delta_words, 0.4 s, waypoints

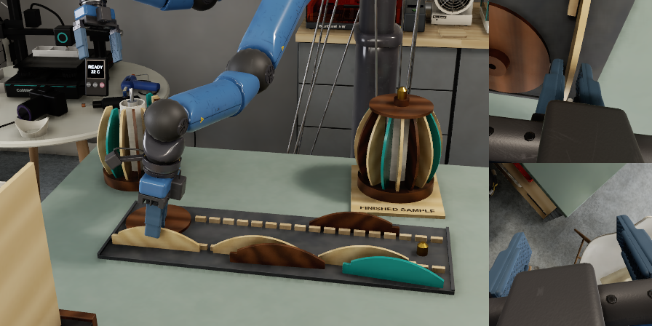R -377 521 1727, 14 85 -51, -66 -31 -69, 94. L -185 680 1140, -17 98 4, -20 0 -98, 17. Base. Camera 1593, -1 43 90, 100 2 0

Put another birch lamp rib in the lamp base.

R right 0 L right 1 down 12 near 1 tipaway 0 close 17 B500500500
